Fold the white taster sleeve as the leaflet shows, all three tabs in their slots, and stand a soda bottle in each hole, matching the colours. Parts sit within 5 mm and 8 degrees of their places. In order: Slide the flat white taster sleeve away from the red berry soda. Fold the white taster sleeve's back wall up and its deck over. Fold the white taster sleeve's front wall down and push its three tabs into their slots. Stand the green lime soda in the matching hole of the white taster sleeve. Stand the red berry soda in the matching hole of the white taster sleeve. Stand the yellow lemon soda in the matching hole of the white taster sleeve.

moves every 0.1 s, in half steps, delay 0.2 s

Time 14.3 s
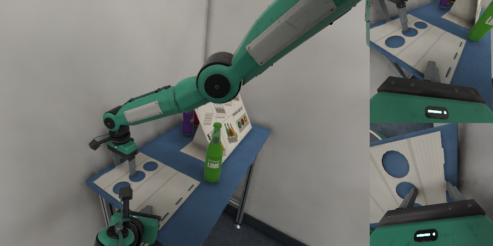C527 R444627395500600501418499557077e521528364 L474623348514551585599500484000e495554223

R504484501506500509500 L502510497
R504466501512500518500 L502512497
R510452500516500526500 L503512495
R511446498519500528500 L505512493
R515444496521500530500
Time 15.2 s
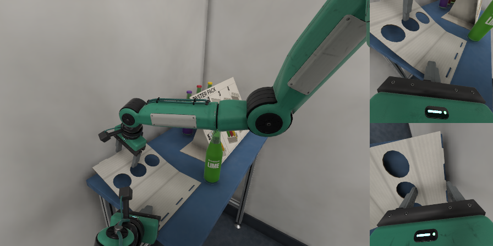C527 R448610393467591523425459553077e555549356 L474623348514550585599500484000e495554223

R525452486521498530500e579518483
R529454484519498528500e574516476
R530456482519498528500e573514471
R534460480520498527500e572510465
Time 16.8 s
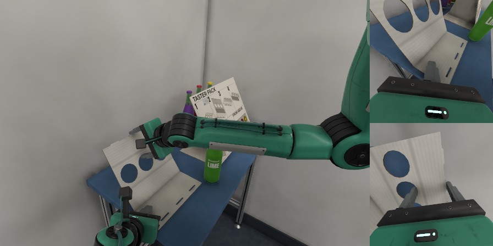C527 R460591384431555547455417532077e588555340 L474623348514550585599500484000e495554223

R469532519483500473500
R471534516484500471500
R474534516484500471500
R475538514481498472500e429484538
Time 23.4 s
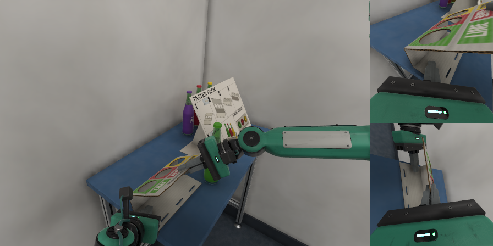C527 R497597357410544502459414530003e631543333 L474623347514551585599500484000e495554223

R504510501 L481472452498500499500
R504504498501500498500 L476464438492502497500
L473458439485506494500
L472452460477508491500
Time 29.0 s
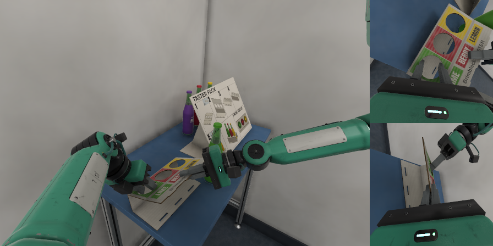C527 R498599357408539504463411526003e633540345 L475609353544584532590461478038e472545246

hold
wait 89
R500500497500500500526
hold
hold
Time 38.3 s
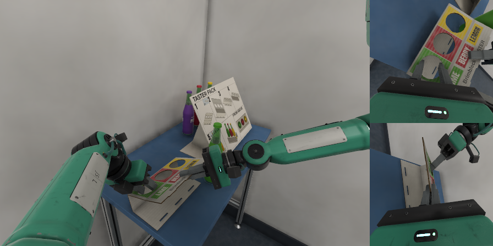C527 R498599357408539504463411526003e633540345 L475609353544584532590461478038e472545246

hold
R501498498501500498514
R511486495497504493500 L501502498
R526474491496510485521 L502504497
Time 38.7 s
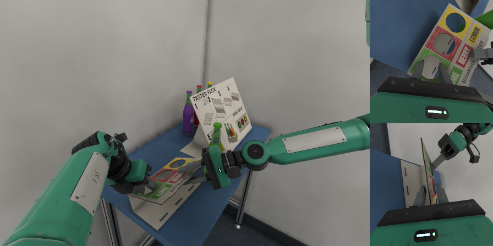C527 R498600357408539504463411527029e633541345 L475609353544584532590461478038e472545246

R541464490496516478500 L503506495503500502500
R549460493497520470520 L506506492505500503500e513508492
R538460505496520468500 L509510491509500509500
R520464520494518467500 L511512488511500515500
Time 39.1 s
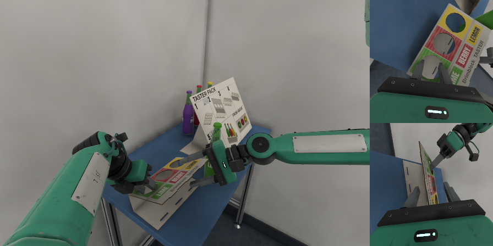C527 R502595356412548508457415531064e632540317 L475609353543584532590462478038e472545246

R508476520496514478500e453502452 L511512491509500511500
Re501504513
R500498503501502498500e529506545
Re535506554
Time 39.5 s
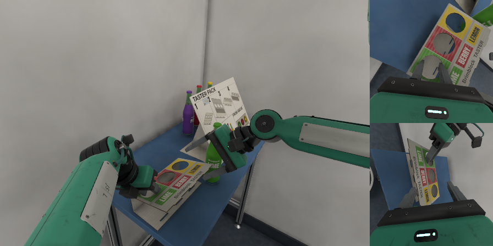C527 R508588358427566517444427540083e622539294 L477610351536585539593472475038e475548241

R500496503500500500518e529506553 L503506495500500500500
R497492510498504489500e488512516 L507510493505500506500
R495492524497512476512e444520482 L513514489512500514500
R495508531499516470500 L517514487513500517500
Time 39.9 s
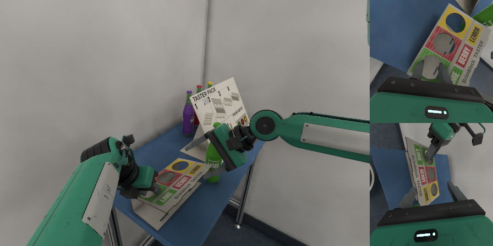C527 R508588359427566517444428540094e627539302 L477610351535585539593473475038e475548240

R497528532501514468504 L514514488512500514500
R499542526499512470500 L509510491507500507500
R499546522499510474500
R501548513497506480500 L501506498
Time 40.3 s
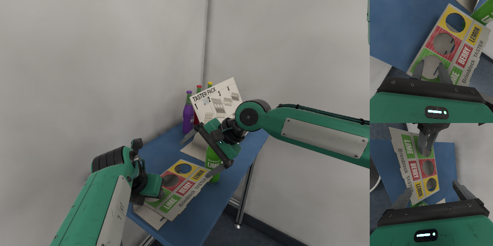C527 R507590365443579522435440546110e614544299 L479612350525585546596487474038e479550234

R501546506493502485500
R498544503493500490500
R495542504494500491500
R490540507496500492500 L501502498
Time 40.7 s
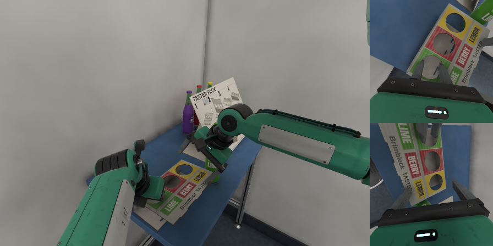C527 R507601368458588522428453552110e603548300 L479612349523585547596489473038e480550233

R483538513 L501498498
R476532517
R470524521e476512530
R469514519500500503500
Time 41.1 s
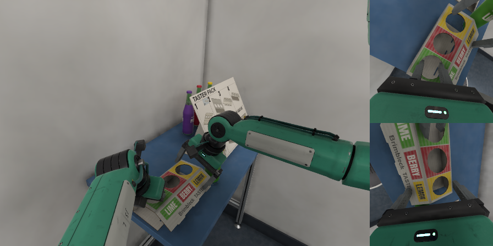C527 R504610370463591519426459553110e597550304 L479612349522585547596489474038e480550233

R472506519
R482500512
hold
hold
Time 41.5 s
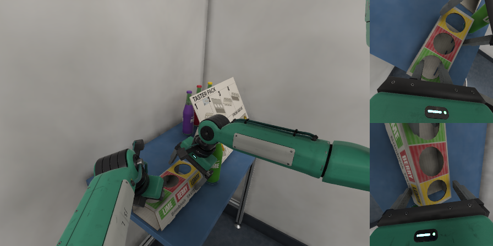C527 R499613374463591518426459554110e593552308 L479612350522585547596488475038e480550233

hold
hold
hold
hold
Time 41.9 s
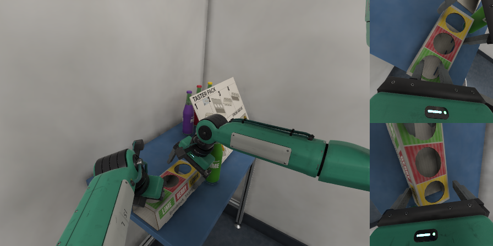C527 R498613375462591519426459554110e593552309 L479612349523585547596488475038e480550233

hold
hold
hold
hold
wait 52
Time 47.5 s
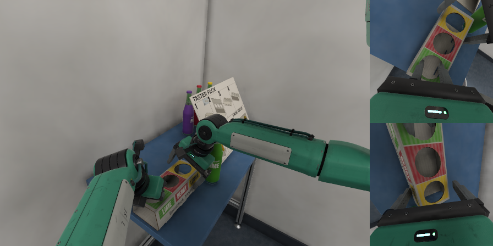C527 R498613375462591519426458553110e593552309 L479612349523585547596488475038e480550233

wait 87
R493502503494498491500
R487510505487496481500
R485516507483496476500
R492520504480498473500
R498524499480500473500
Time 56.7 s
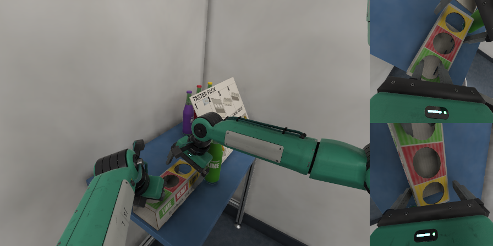C527 R497615375471595512422469554110e585554314 L479612349523585547596488475038e480550233

R502526497481500474496
R507522493485500480500
R510514493489500485500
R509508494
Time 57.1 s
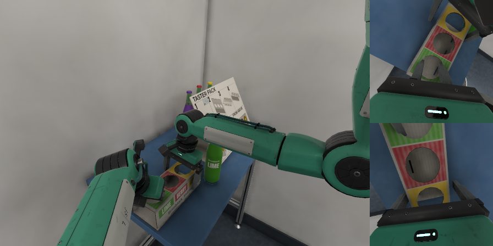C527 R497620375488599499418491557108e577554320 L479612349523585547596488475038e480550233

hold
hold
R500498500500500500490
hold
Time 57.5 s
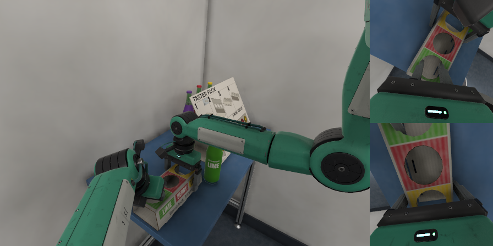C527 R498622375495600494418500557106e574554322 L479612349523585547596488474038e480550233

hold
R500498500502500501497
L503500500503502500500
L501502498505502503500
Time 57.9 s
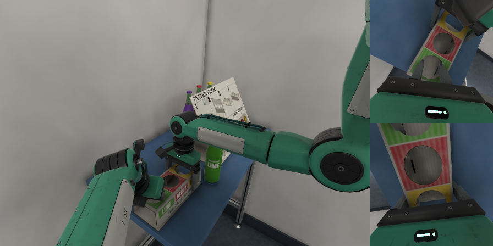C527 R498622375496600494418500557097e574554322 L479612349523585547596488474038e480550233

L503504500505502506500
R501498498 L503504500506502509500
L503506500506502509500
L503504500505502506500
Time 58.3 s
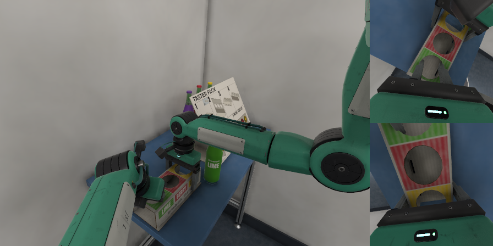C527 R498622375495600495418499557095e574554322 L479613349520585549596492474038e480550231

R500498500500498500490
R500498500500498500490
R500498500500500500486 L502506497
hold
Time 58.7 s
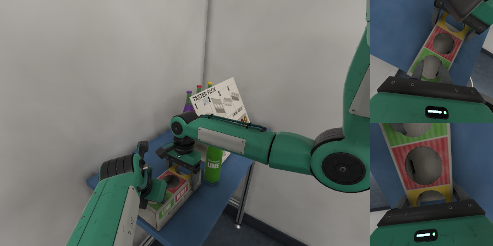C527 R498622375496600495418499557090e574554322 L479612350518584551596496474038e481550231

hold
R500498500
R500500500 L502504497
R500502500 L502508497
R500504500498500499516
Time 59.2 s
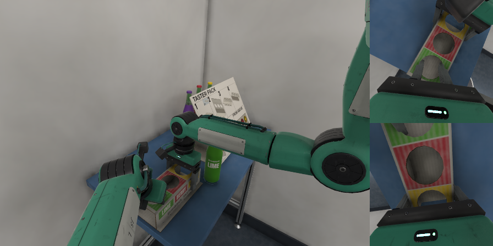C527 R498622375495600495418499557088e574554322 L479613350517584552596496474038e481550230

R500502500 L502506497
R500500500 L502502497
hold
hold
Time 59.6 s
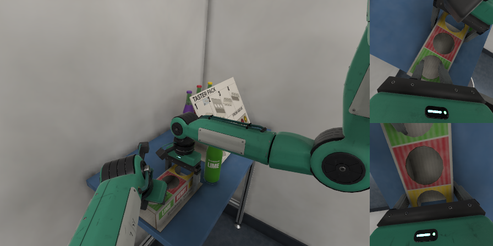C527 R498623375495600494418499557104e573554322 L479613350517584552596497473038e481550230

hold
hold
R501498498
hold
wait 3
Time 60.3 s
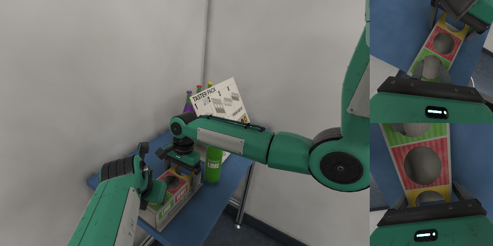C527 R498623375496600494418500557104e573554322 L479613349517584552596497473038e481550230

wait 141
L501502498500500500490
L501502498500500500490
L500498500501500498488
hold
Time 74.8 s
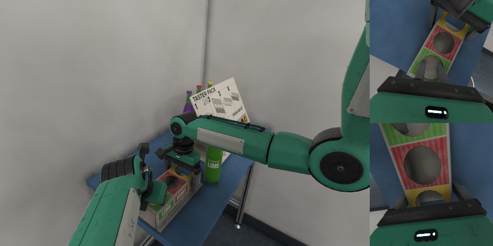C527 R498623375496600494418500557104e573554322 L479614349517584551596497472028e481550230

R503496500500500500504 L500494497
R503484500 L498480489
R503466500 L497460480500500500507
R500438500e503500500 L500436480501504498500
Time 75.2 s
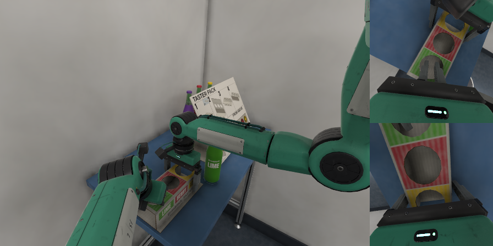C527 R498622375496600494418500557108e573554322 L479613349518584552596496472016e481550230

R497416505502502501496e498500503 L503418485505510496511
R487404518500506503500e480500510 L513404499508518496500
R476404530498510503495e463498518 L527400514512524494511
R467408546498516506500e449496527 L542404530513526492500
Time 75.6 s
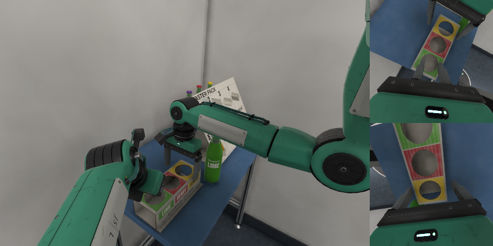C527 R497605376495600495419499559104e573554322 L479596346523582553594496466034e475548224

R465414559499524509495 L554412541513528492511
R470420569499530509500 L567422551515528493500
R474424577497534510495 L572434557516528492508e502498563
R481430585496536512500 L578448563514528490500e509498573
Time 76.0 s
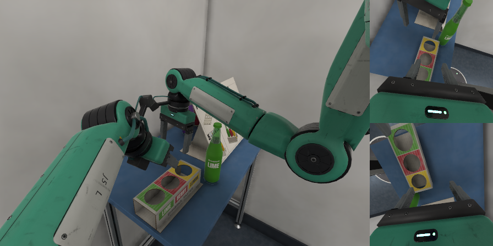C527 R490589386489599495428496569094e565554326 L488579352536576554586495449056e471547229

R486436591498536513495 L581458568513528492500e512496580
R493444596499534512500 L582470571515528493500e516494580
R496448598499534512495 L580482567515528493500e523494578
R501452602499536512500 L572494557512524494500
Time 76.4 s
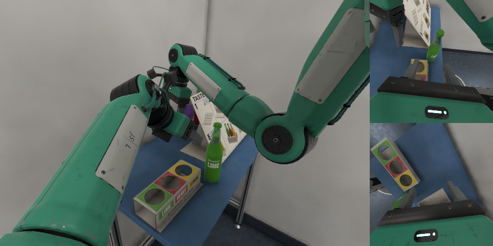C527 R487575405479598497449492585084e553551335 L505568366552568553574496432064e473546243

R507456603499536512495 L557500544509518494500
R513460603499534512500 L532502523507510497500
R517466603499534512495
R519470604498536513500e482474566
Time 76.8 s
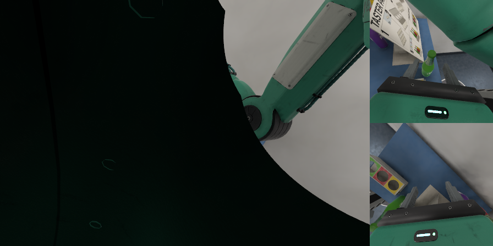C527 R488564431470595503476490597074e543546351 L519568378563561548561500421064e478545259

R521472604498536513496e487474567
R529478604499536512500
R534482603499536512500
R540486602499536512500
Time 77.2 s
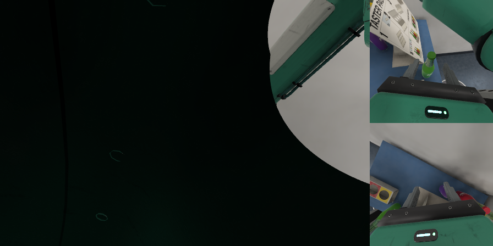C527 R492559451463592508500491600065e540541361 L519568378563561549561500421064e478544259

R544492600499534512500
R552498596499534512500
R562504589499536512500
R572514571499536512500
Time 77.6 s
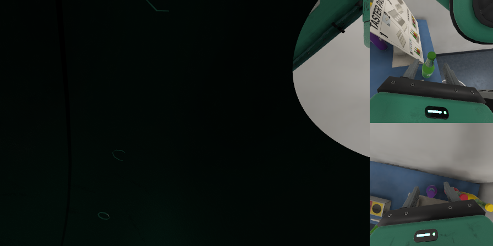C527 R503558476458589518529494595065e540534376 L519568378563561549561500421064e478545259

R579524552500534510500e528502520
R575530526499530509500e529514501
R563526505500524507500
R535514496500514503500
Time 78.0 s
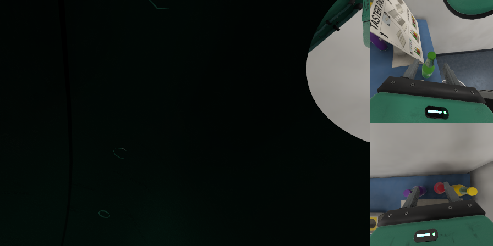C527 R518563488456586528552499585065e545534381 L519568378563561549561500421064e478545259

R512502497
R501498498 L500498497
R500498497500500500500
hold
